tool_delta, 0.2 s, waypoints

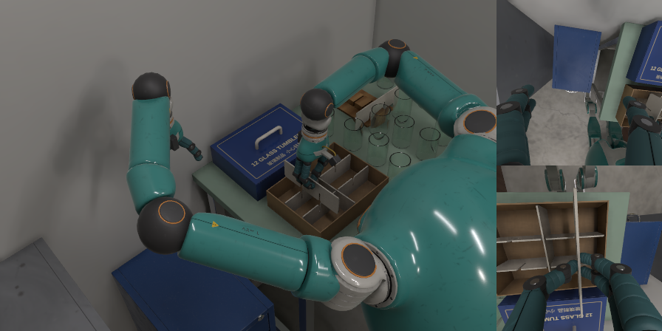R 73 1038 944, -6 100 -6, -74 -8 -66, 0, tips 0 -8 145, 12 6 146, -12 6 146. L -241 893 855, 0 100 0, 71 0 71, 126, tips 0 75 145, 12 -74 147, -12 -74 147. Base. Camera 1968, -6 72 70, 100 8 0

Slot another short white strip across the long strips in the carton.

R500499516t500513493i500489495m500489495 L500500500 B500500500
